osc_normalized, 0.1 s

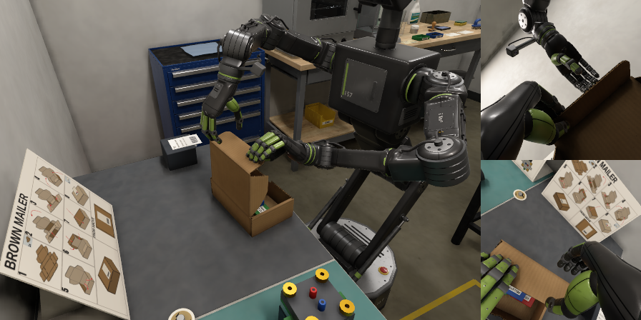R 608 -10 274, -26 0 -97, 97 3 -26, 54, tips 15 12 124, 21 81 126, 4 81 125, -13 82 122, -27 84 109. L 582 70 228, 96 -12 -27, -24 22 -95, 0, tips 15 -40 124, 21 -53 125, 3 -50 125, -12 -47 121, -27 -52 108. Base. Camera 964 650 687, -42 -71 -56, -85 53 -3

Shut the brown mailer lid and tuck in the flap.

[0.012, -0.010, -0.068, -0.001, 0.011, -0.007, -0.13, 0.000, 0.000, 0.000, 0.000, 0.000, 0.000, 0.000, 0.000, 0.000, 0.000, 0.000, 0.000, 0.000, 0.000, 0.000, 0.000, 0.000, 0.000, 0.000, 0.000, 0.000, 1.00, 0.006, 0.075, 0.034, 0.005, -0.059, 0.028, -0.003, -0.025, 0.013, 0.000, -0.010, 0.003, 0.000, 0.000, 0.000, 0.000, 0.000, 0.000]
